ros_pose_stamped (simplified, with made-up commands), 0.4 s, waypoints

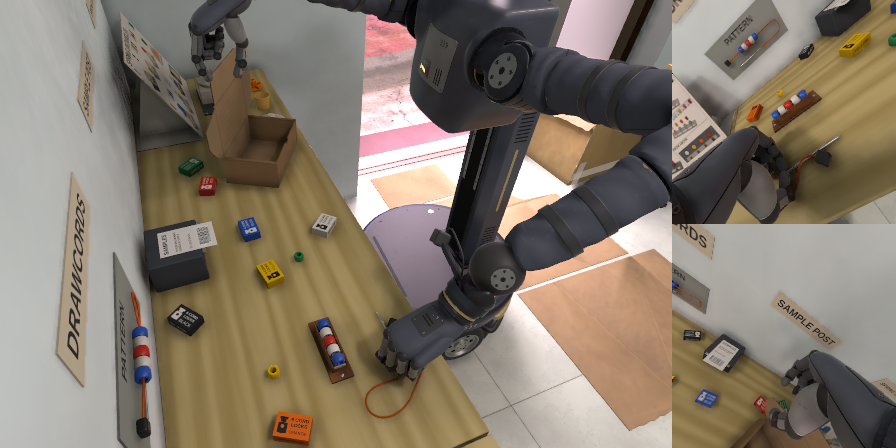R 588 86 301, 0 0 -100, 100 0 0, 21, tips 15 22 124, 15 72 125, 6 44 75, -10 40 66, -21 39 59. L 413 538 -5, 7 1 -100, -99 -10 -7, 0, tips 17 -36 105, 19 -50 107, 7 -43 72, -10 -40 64, -21 -39 58. Base. Camera 625 849 628, -23 -70 -68, -95 30 1
right_pose: {position: {x: 0.5877, y: 0.0860, z: 0.3007}, orientation: {x: 0.707, y: 0.707, z: 0.000, w: 0.000}}
right_gripper: {position: 0.0205}
right_thumb: {thumb_x: 0.0151, thumb_y: 0.0223, thumb_z: 0.1240}
right_index: {index_x: 0.0152, index_y: 0.0719, index_z: 0.1249}
right_middle: {middle_x: 0.0064, middle_y: 0.0437, middle_z: 0.0747}
right_ring: {ring_x: -0.0099, ring_y: 0.0399, ring_z: 0.0665}
right_little: {little_x: -0.0213, little_y: 0.0387, little_z: 0.0592}
left_pose: {position: {x: 0.4130, y: 0.5376, z: -0.0052}, orientation: {x: -0.740, y: 0.671, z: -0.023, w: 0.026}}
left_gripper: {position: 0.0000}
left_thumb: {thumb_x: 0.0174, thumb_y: -0.0355, thumb_z: 0.1055}
left_index: {index_x: 0.0193, index_y: -0.0504, index_z: 0.1072}
left_middle: {middle_x: 0.0067, middle_y: -0.0434, middle_z: 0.0716}
left_ring: {ring_x: -0.0099, ring_y: -0.0401, ring_z: 0.0637}
left_little: {little_x: -0.0212, little_y: -0.0389, little_z: 0.0578}
base: {forward: 0.0000, left: 0.0000, turn_left: 0.000}

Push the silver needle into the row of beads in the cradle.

right_pose: {position: {x: 0.5883, y: 0.0865, z: 0.2994}, orientation: {x: 0.707, y: 0.707, z: 0.000, w: 0.000}}
right_gripper: {position: 0.0208}
right_thumb: {thumb_x: 0.0152, thumb_y: 0.0220, thumb_z: 0.1240}
right_index: {index_x: 0.0151, index_y: 0.0720, index_z: 0.1249}
right_middle: {middle_x: 0.0065, middle_y: 0.0438, middle_z: 0.0739}
right_ring: {ring_x: -0.0101, ring_y: 0.0399, ring_z: 0.0659}
right_little: {little_x: -0.0210, little_y: 0.0387, little_z: 0.0590}
left_pose: {position: {x: 0.4130, y: 0.5376, z: 0.0008}, orientation: {x: -0.739, y: 0.672, z: -0.022, w: 0.026}}
left_thumb: {thumb_x: 0.0176, thumb_y: -0.0390, thumb_z: 0.1044}
left_index: {index_x: 0.0199, index_y: -0.0469, index_z: 0.1052}
left_middle: {middle_x: 0.0068, middle_y: -0.0435, middle_z: 0.0670}
left_ring: {ring_x: -0.0098, ring_y: -0.0400, ring_z: 0.0591}
left_little: {little_x: -0.0204, little_y: -0.0389, little_z: 0.0548}
